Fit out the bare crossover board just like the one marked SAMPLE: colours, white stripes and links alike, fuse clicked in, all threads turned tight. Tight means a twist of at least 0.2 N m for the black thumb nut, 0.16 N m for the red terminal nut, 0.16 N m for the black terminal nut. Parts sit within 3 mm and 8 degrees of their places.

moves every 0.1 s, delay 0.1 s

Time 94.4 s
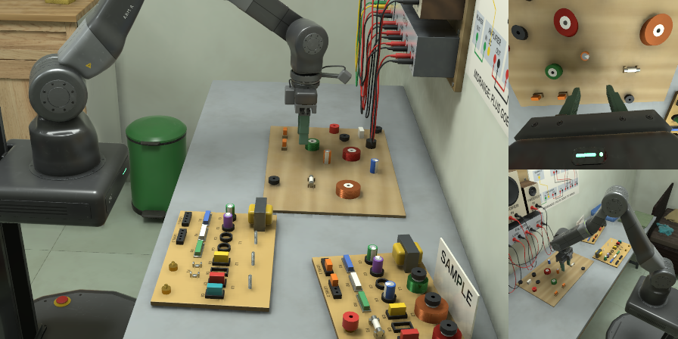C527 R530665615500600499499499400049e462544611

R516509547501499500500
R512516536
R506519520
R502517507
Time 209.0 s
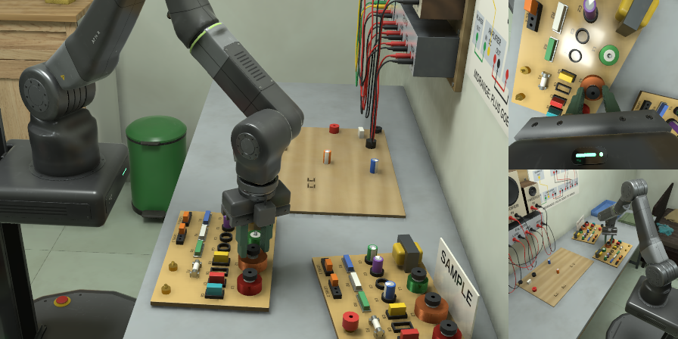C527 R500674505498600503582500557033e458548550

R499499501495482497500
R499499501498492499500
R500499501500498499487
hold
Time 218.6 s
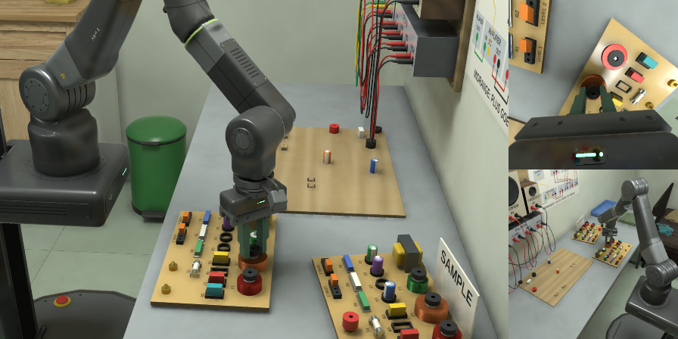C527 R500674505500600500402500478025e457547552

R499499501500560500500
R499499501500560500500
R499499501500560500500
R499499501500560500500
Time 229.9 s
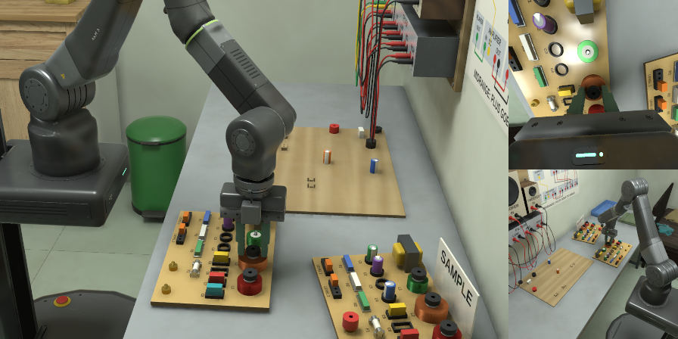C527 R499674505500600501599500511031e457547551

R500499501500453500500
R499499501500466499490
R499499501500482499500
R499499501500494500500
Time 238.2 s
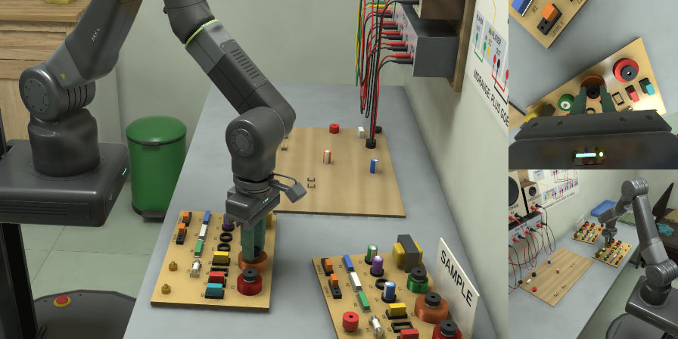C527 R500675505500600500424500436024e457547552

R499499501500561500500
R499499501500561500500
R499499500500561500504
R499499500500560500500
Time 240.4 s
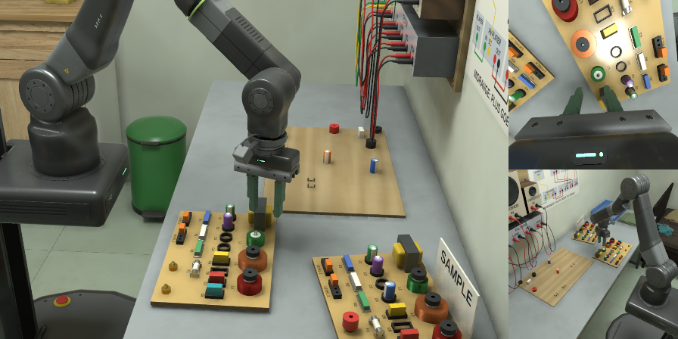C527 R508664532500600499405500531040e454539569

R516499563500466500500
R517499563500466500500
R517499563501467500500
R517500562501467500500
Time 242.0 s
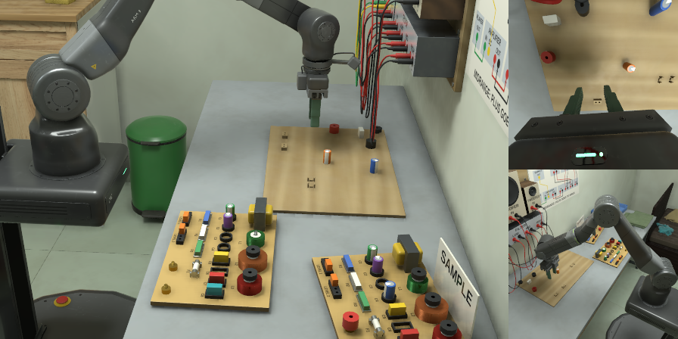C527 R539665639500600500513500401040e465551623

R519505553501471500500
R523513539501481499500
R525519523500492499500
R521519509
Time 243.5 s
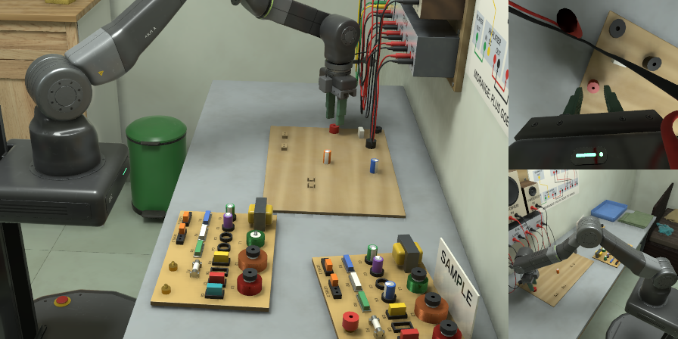C527 R553674657500600500541500409040e475569634

hold
R499505499501501500500
R499510499500502500500
R499512499
R499509500
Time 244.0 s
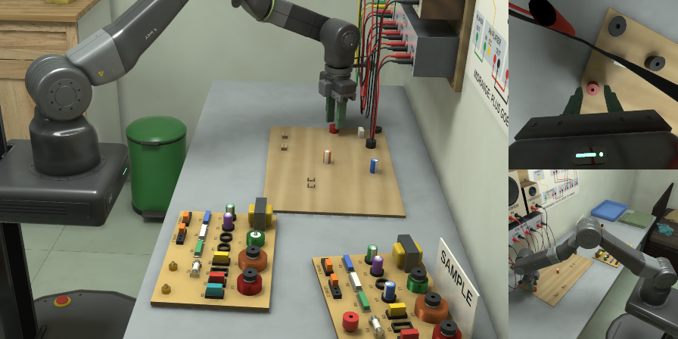C527 R553678657500600500539500408040e477571634

R499506499
R499505499
hold
hold
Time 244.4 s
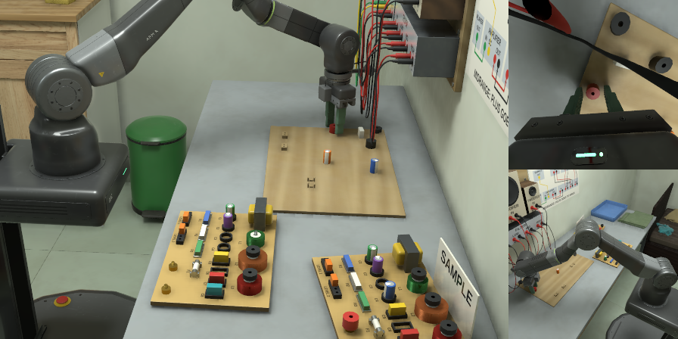C527 R553680657500600500539500408040e477572635

R499499499501500500479
hold
hold
hold
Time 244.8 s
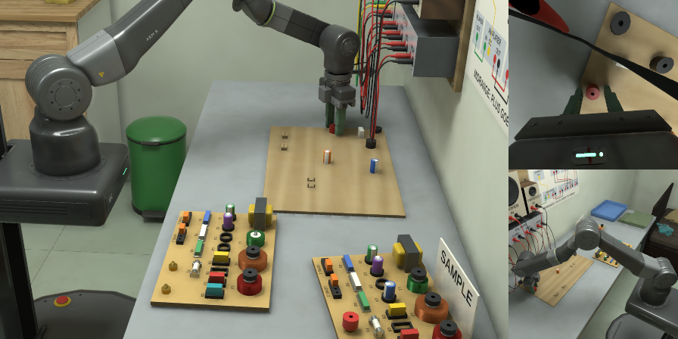C527 R552680657500600501539501408024e477572634

hold
hold
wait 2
R499491500
R498482500
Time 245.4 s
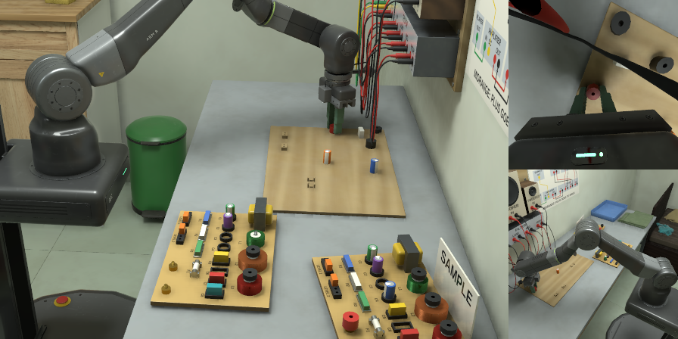C527 R552679657500600501539501408024e477571634

R494474500
R489471497
R482470486
R475473473500498500500
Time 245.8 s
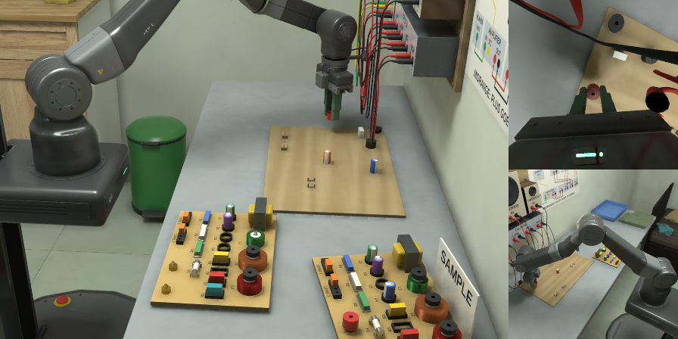C527 R548668655500600501539501408024e471562631

R471482459500496500500
R469491449499494500500
R469497444499493501500
R469498443500493501500
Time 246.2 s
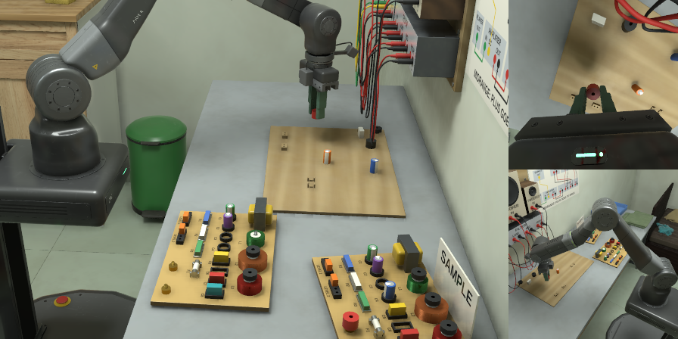C527 R535663635500600500547500412024e463548620

R469499442500493500500
R469499442499493500500
R469499443499494500500
R469499443500494500500
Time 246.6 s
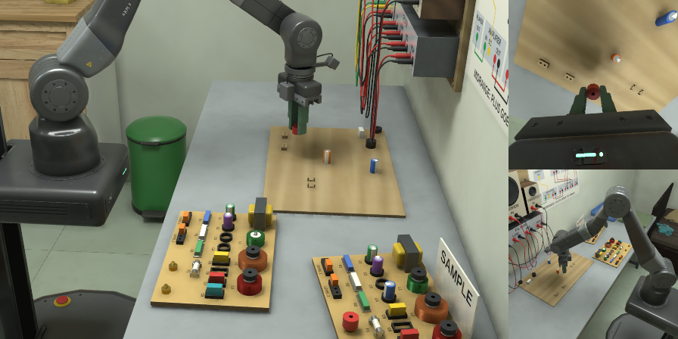C527 R522663611500600500555500417024e456540608

R469499442500493500500
R470499442499493500500
R470500443499493500500
R469500443499493500500
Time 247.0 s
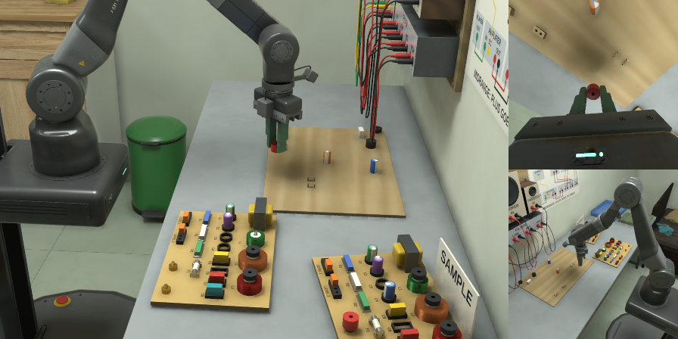C527 R508663583500600501565500424024e450534596

R469499443499493500500
R469499443499493500500
R469499443499494501500
R470499443499494501500
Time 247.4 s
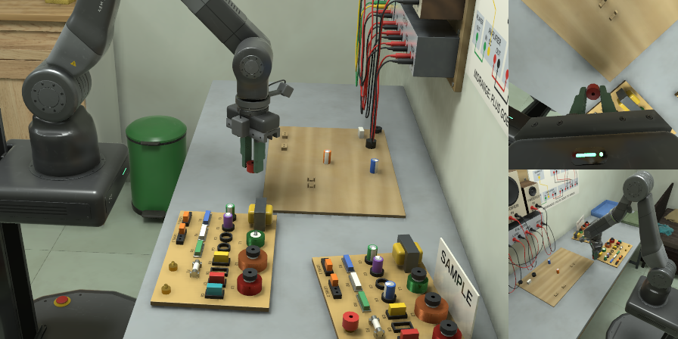C527 R494663559500600501572500430024e444531584

R470499443499493500500
R470500443499493500500
R470500442499493500500
R470499442499493500500
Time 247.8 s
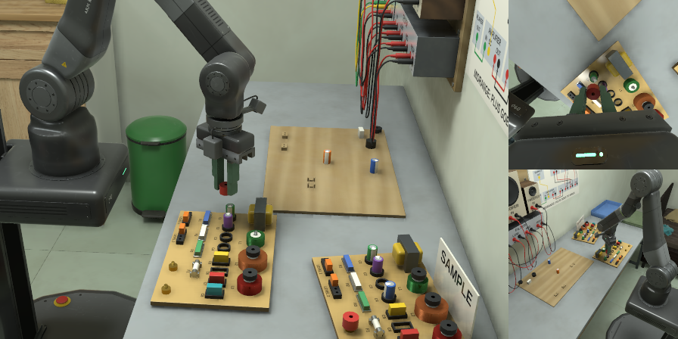C527 R483663537500600500578500437024e440530572

R470499443500493500500
R470500443499493501500
R471503445499494501500
R474506450499495500500
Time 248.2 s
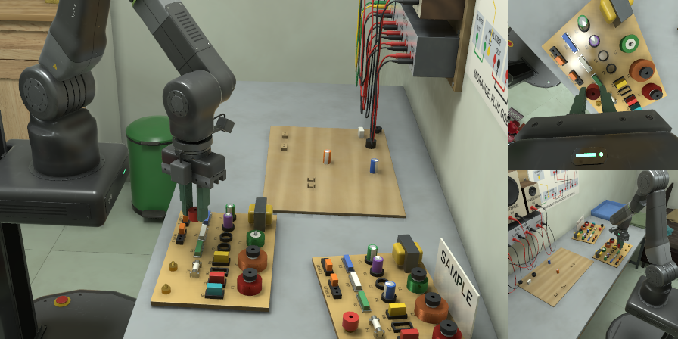C527 R468664511500600501584500446024e436532559

R480514461499496500500
R487521474
R494522488
R498518497
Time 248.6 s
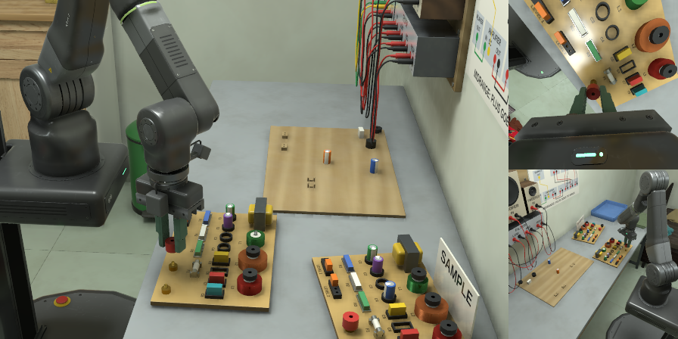C527 R463672501500600500586500449024e438537549

R500510500
hold
hold
hold
hold
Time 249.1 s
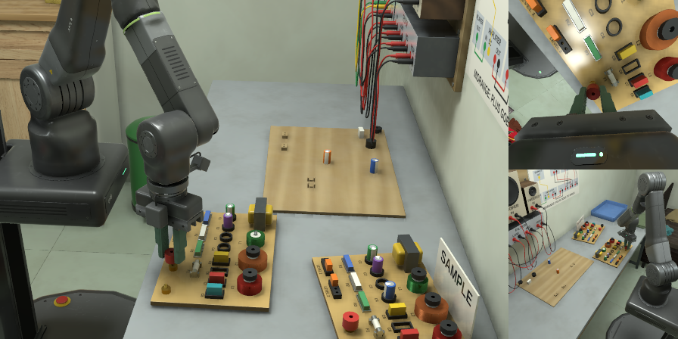C527 R464674501500600500586500448024e440539547

hold
R500500503
hold
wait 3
R499501501
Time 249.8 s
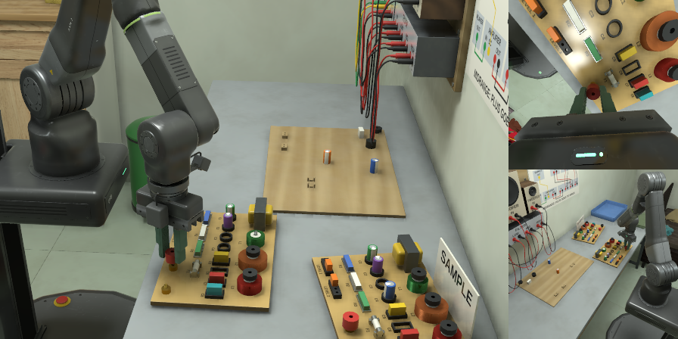C527 R464674502500600500586500448024e440539547

R499503501
R500505501
R500504501
R500503501
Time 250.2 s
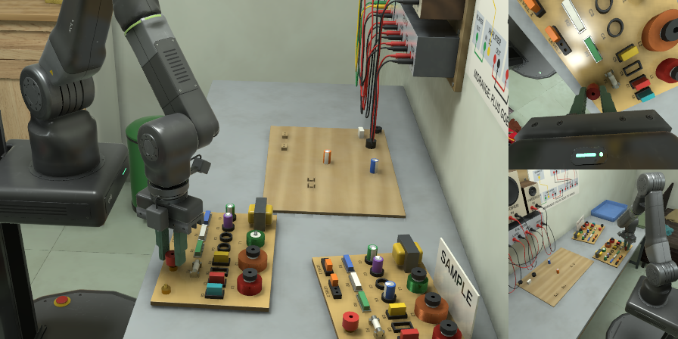C527 R464676502500600500586500448025e441540546

hold
hold
R500500501500511500500
R499500501500525500500
R500500501500540500500
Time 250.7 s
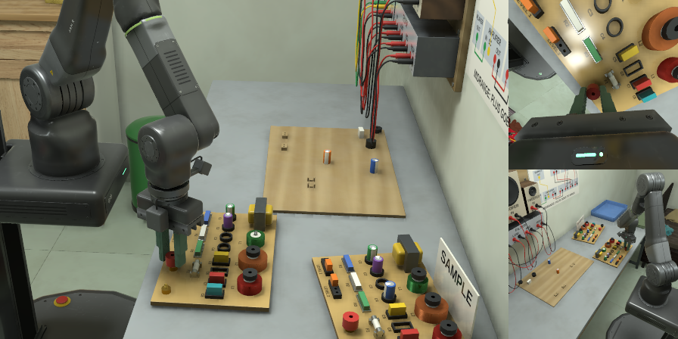C527 R464676502500600500579500439024e441540546

R500501501500551500500
R500501500500556500500
R500501500500558500500
R500501500500558500500
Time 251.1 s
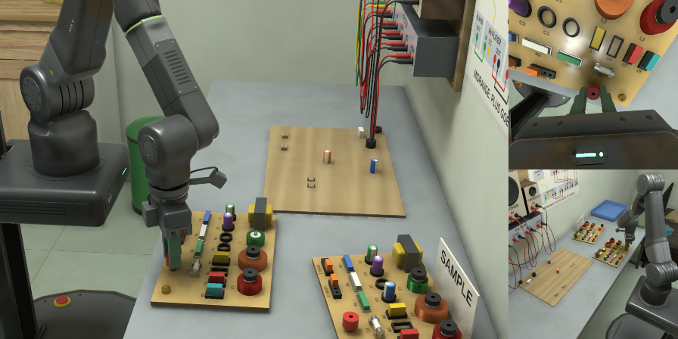C527 R464677502500600500517500401024e441540546

R500501500500557500500
R500501500500557500500
R500501500500557500500
R500501500500557500500
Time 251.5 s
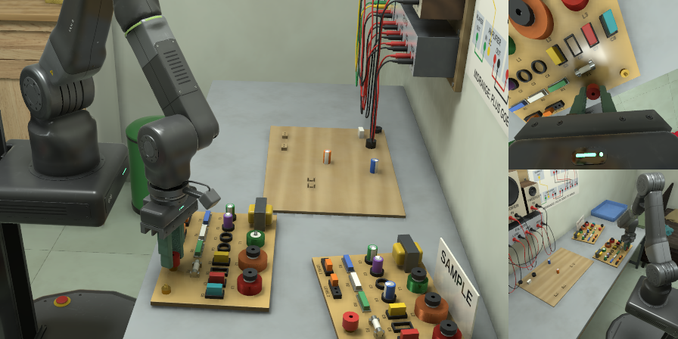C527 R464677502500600500437500422024e441540546

R500501500500558500500
R500501500500558500500
R499501499500557500500
R499501499500557500500
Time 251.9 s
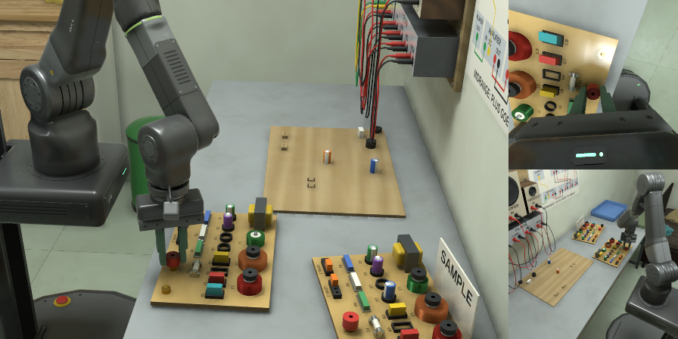C527 R464677502500600500400500496024e441540546

R499501499500558500500
R499501500500558500500
R499501500500557501500
R499501500500557500500
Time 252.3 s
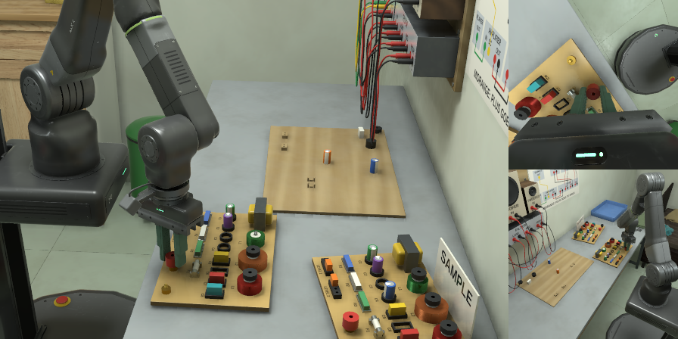C527 R464677502500600500432500573024e441540546

R499501500500558500500
R499501500500558500500
R498501500500555500500
R498501500500545500500
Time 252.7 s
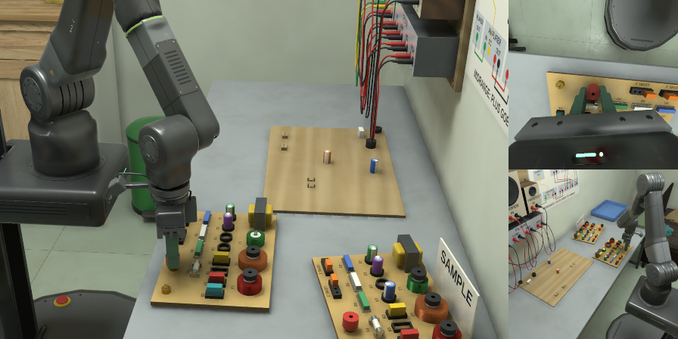C527 R464677502500600500519500598024e441540546

R498501500500533500510
R499501500500518500506
hold
R499500501500501500500
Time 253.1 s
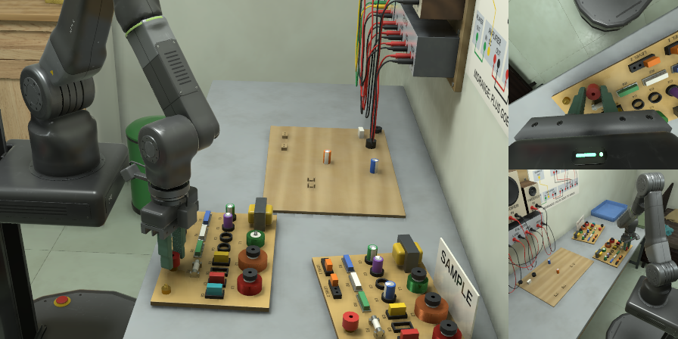C527 R464677502500600500548500588033e442540546

hold
hold
hold
R500499501500488500500
R500499501500473500500
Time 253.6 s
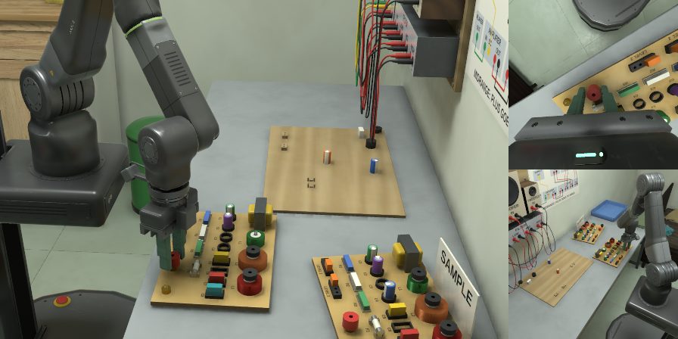C527 R464677502500600500547500588030e441540546

R499499501500458500500
R499499501500446500500
R499499501500441500500
R500499501500440500500
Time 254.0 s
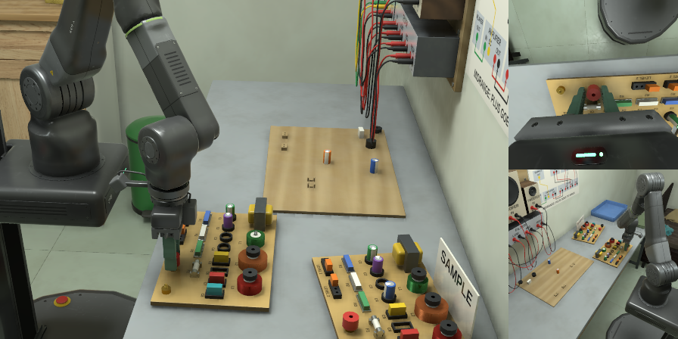C527 R464677502500600500471500596030e441540546

R500499501500440500500
R500499501500440500500
R499499501500440500500
R499499501500440500500
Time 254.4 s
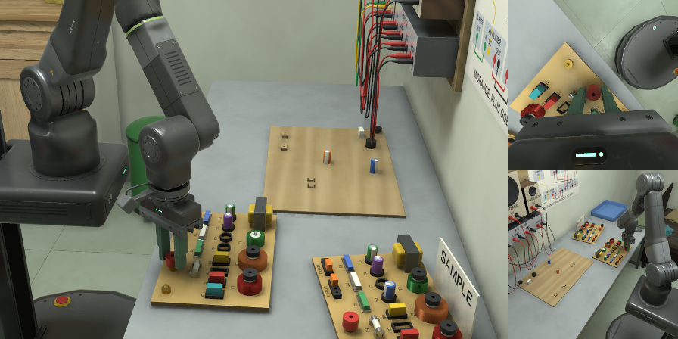C527 R464677502500600500412500548030e441540546

R499499501500440500500
R500500501500440500500
R500500501500440500500
R500499501500440500500
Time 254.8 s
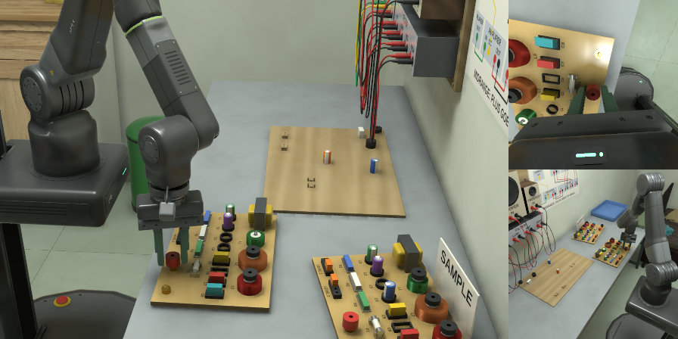C527 R464677502500600500413500452030e442540546

R499499501500440500500
R499499501500440500500
R499499501500440500500
R500499501500440500500
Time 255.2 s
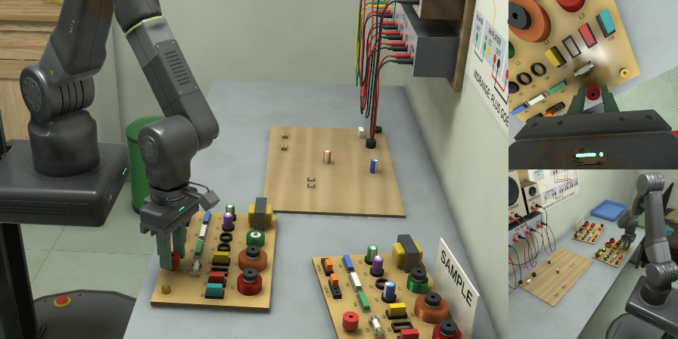C527 R464677502500600500472500404030e441540546

R500499501500440500500
R500499501500440500500
R499499501500440500500
R499499501500439500500
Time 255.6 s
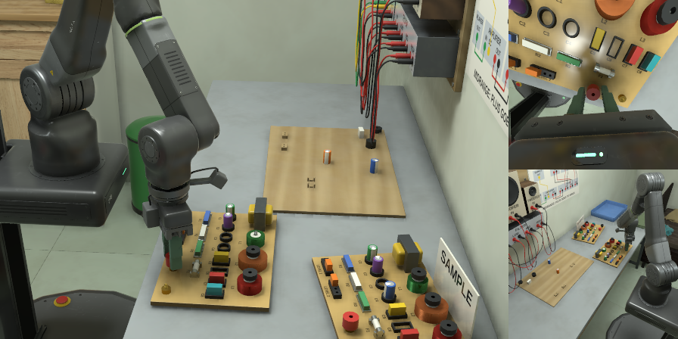C527 R464677502500600500566500425030e441540546

R499499501500439500500
R500499501500440499500
R500499501500440499500
R499499501499442500500
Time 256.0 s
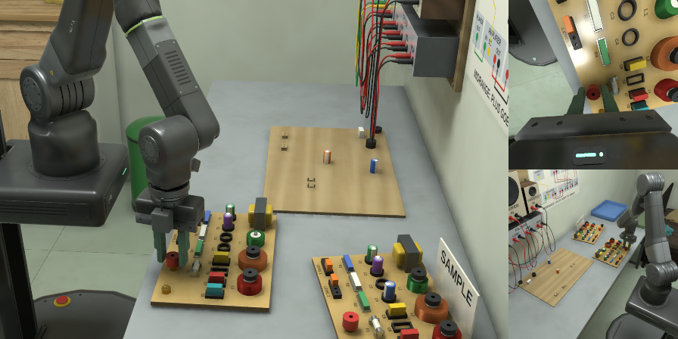C527 R464677502500600501600500504030e441540546

R499499501499452500500
R500500501500466500490
R500500501500482500500
R500499501500494500500
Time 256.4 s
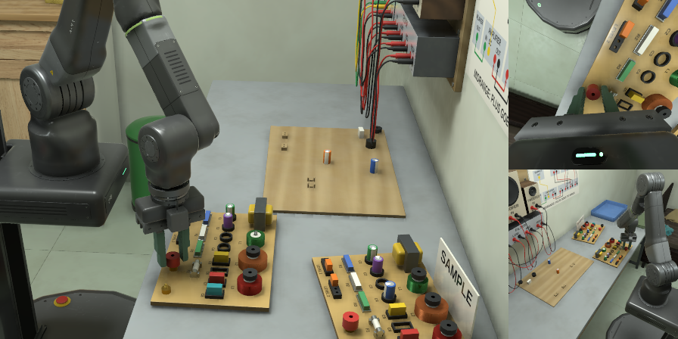C527 R464677502500600500585500553030e442540546

hold
hold
hold
R500499501500502500500
R500499501500512500500
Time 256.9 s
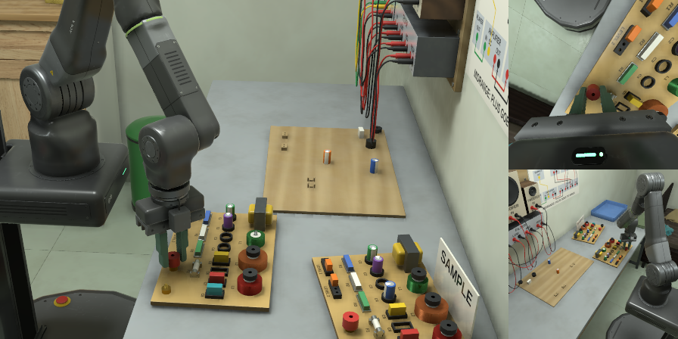C527 R464677502500600500584500554025e441540546

R500499501500526500500
R500499501500542500500
R500499501500554500500
R500499501500559500500
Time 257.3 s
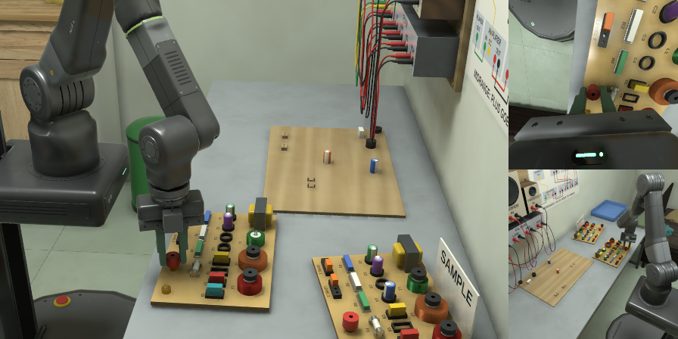C527 R464677502500600500599500490025e441540546

R500499501500560500500
R499499501500561500500
R499499501500561500500
R500499501500560500500
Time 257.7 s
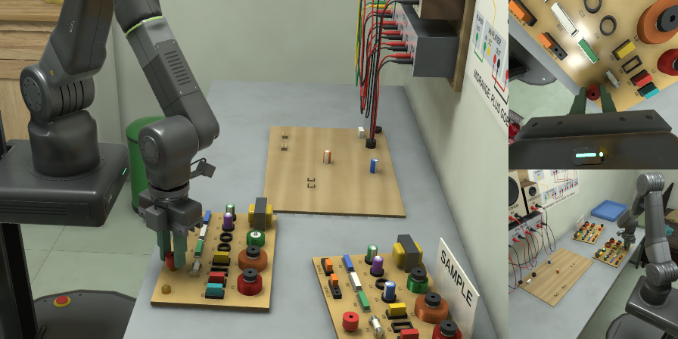C527 R464677502500600500563500422025e441540546

R500499501500560500500
R500499501500560500500
R499499501500560500500
R499499501500560500500
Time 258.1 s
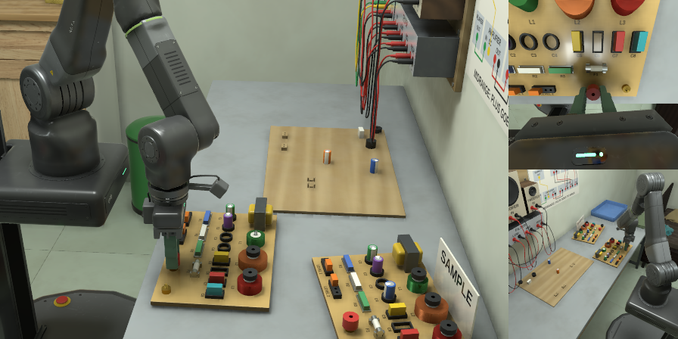C527 R464677502500600500480500402025e441540546

R499499501500561500500
R499499501500561500500
R500499501500560500500
R500499501500560500500
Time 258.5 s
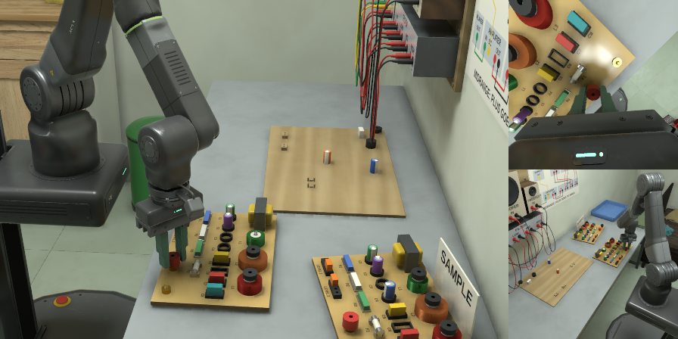C527 R464677502500600500411500455025e441540546

R500499501500560500500
R499499501500560500500
R499499501500560500500
R499499501500560500500
